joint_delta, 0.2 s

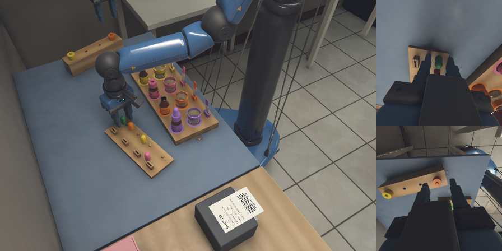R joints 4 8 100 0 -109 69, 481 -240 145, 0 0 -100, -95 -30 0, 46. L joints -3 17 68 0 -85 -63, 533 194 31, 0 0 -100, -91 -41 0, 35. Torso joints 833. Base. Camera 555 880 792, -22 -60 -77, -94 34 0

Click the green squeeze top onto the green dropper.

L500500500500500500465 B500500500
